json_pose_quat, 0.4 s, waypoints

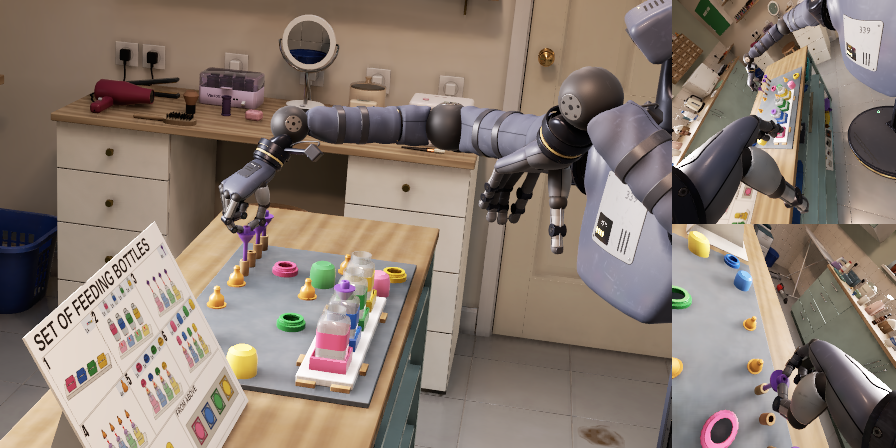R 589 -513 93, 0 -1 -100, 92 39 0, 3, tips 18 33 106, 18 58 108, 7 44 68, -9 40 60, -21 39 54. L 370 200 342, 0 0 -100, -9 100 0, 96, tips 15 12 123, 21 -106 124, 4 -106 125, -13 -107 122, -28 -104 102. Camera 1022 1429 784, -29 -91 -32, -96 28 7
{"right": {"position": [0.589, -0.513, 0.093], "rotation": [0.002, 0.553, 0.833, -0.002], "gripper": 0.003, "thumb": [0.018, 0.033, 0.106], "index": [0.018, 0.058, 0.108], "middle": [0.007, 0.044, 0.068], "ring": [-0.009, 0.040, 0.060], "little": [-0.021, 0.039, 0.054]}, "left": {"position": [0.370, 0.200, 0.342], "rotation": [0.002, -0.044, 0.999, -0.001], "gripper": 0.096, "thumb": [0.015, 0.012, 0.123], "index": [0.021, -0.106, 0.124], "middle": [0.004, -0.106, 0.125], "ring": [-0.013, -0.107, 0.122], "little": [-0.028, -0.104, 0.102]}}

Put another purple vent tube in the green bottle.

{"right": {"position": [0.589, -0.513, 0.131], "gripper": 0.000, "thumb": [0.018, 0.035, 0.105], "index": [0.019, 0.054, 0.107], "middle": [0.007, 0.044, 0.064], "ring": [-0.010, 0.041, 0.058], "little": [-0.021, 0.040, 0.053]}}
